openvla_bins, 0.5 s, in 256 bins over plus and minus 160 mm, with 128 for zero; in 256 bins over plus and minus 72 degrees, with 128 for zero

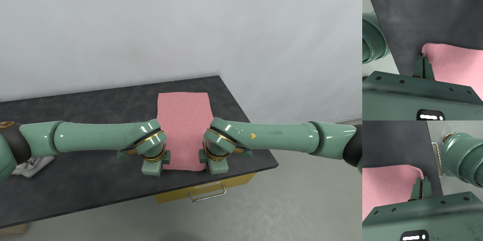R 99 162 536, -1 61 79, 11 79 -60, 4. L -76 164 532, 2 60 80, 11 -79 60, 3. Base. Head 0 49. Camera 1365, 0 -66 -75

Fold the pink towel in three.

127 91 96 127 128 128 0 130 91 96 128 128 128 0 128 128 128 128 128
